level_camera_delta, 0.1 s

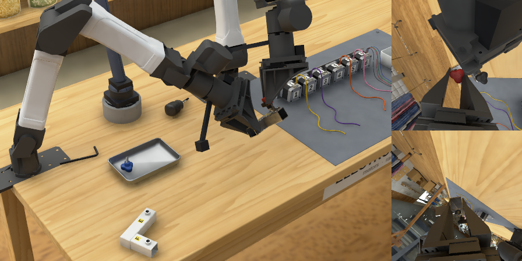R 144 891 1195, 81 58 11, -56 70 45, 25. L 174 826 1230, 12 85 -51, -3 52 86, 27. Camera 986, 1 60 80, 100 -2 0

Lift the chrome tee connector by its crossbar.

R499501497499501501490 L500501497477471519496
